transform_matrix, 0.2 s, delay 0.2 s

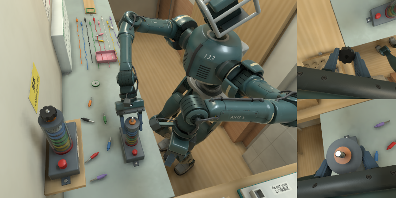R 534 112 137, 17 58 -80, 96 -30 0, 59. L 525 326 256, 19 4 -98, -74 -65 -17, 35. Base. Camera 788 509 856, -42 -52 -74, -84 54 9
right matrix: 0.238 0.955 0.175 0.534 0.761 -0.295 0.578 0.112 0.604 -0.005 -0.797 0.137; gripper: 0.059
left matrix: 0.645 -0.739 0.194 0.525 -0.758 -0.650 0.041 0.326 0.096 -0.174 -0.980 0.256; gripper: 0.035
base: 0.000 0.000 0.000

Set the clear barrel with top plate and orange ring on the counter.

right matrix: 0.238 0.955 0.175 0.535 0.760 -0.296 0.578 0.112 0.604 -0.005 -0.797 0.191; gripper: 0.052
left gripper: 0.000
